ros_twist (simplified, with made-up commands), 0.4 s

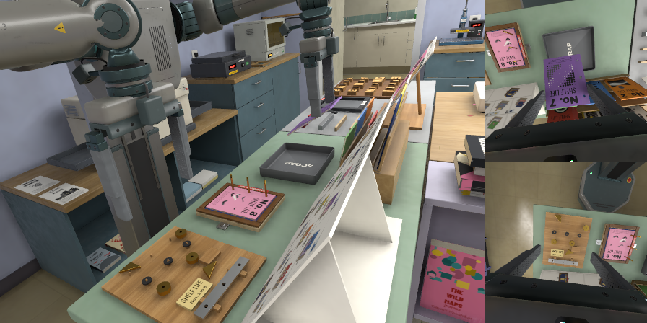R 504 -370 186, 0 0 -100, 0 100 0, 128. L 622 97 205, 8 1 -100, -5 100 1, 107. Camera 891 -651 431, -53 73 -42, 83 54 -11

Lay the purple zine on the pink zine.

right_twist: {linear: {x: 0.000, y: -0.001, z: 0.000}, angular: {x: 0.00, y: 0.00, z: 0.00}}
right_gripper: {position: 0.128}
left_twist: {linear: {x: -0.081, y: -0.208, z: -0.095}, angular: {x: -0.02, y: 0.53, z: 0.00}}
left_gripper: {position: 0.097}
